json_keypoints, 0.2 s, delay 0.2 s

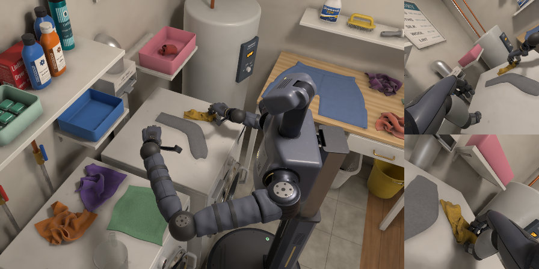R 312 -551 872, 27 -33 -91, 58 -70 42, 25, tips 16 29 124, 21 68 125, 4 69 125, -12 64 121, -27 66 110. L 540 -123 1092, 6 -43 -90, -12 89 -44, 41, tips 15 -19 124, 21 -75 126, 4 -75 126, -13 -75 122, -28 -78 110. Base. Camera 334 937 2224, 1 -70 -71, -100 -8 6
{"right": {"points": [279.8, -511.4, 980.7, 299.5, -535.0, 862.6, 325.3, -566.1, 881.6], "thumb": [15.5, 28.9, 123.8], "index": [21.2, 67.7, 125.4], "middle": [3.9, 69.4, 125.4], "ring": [-12.4, 63.8, 121.4], "little": [-27.4, 66.0, 109.5]}, "left": {"points": [533.8, -71.2, 1199.8, 536.9, -95.7, 1078.5, 544.0, -150.3, 1105.1], "thumb": [15.1, -18.8, 124.5], "index": [21.2, -74.9, 125.5], "middle": [4.1, -75.0, 125.5], "ring": [-12.8, -75.4, 121.9], "little": [-27.7, -77.5, 109.5]}, "base": [0.0, 0.0, 0.000]}

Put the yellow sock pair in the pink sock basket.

{"right": {"points": [277.2, -507.5, 977.5, 302.5, -538.6, 862.4, 326.0, -566.6, 882.8], "thumb": [15.5, 31.8, 123.8], "index": [21.2, 64.8, 125.2], "middle": [3.9, 67.7, 125.3], "ring": [-12.4, 62.2, 121.4], "little": [-27.2, 64.0, 109.3]}, "left": {"points": [533.8, -71.2, 1199.8, 536.9, -95.6, 1078.4, 544.0, -150.4, 1105.1], "thumb": [14.7, -18.3, 124.5], "index": [21.2, -74.8, 125.5], "middle": [4.2, -74.8, 125.5], "ring": [-12.7, -75.4, 121.9], "little": [-27.6, -76.9, 109.5]}}
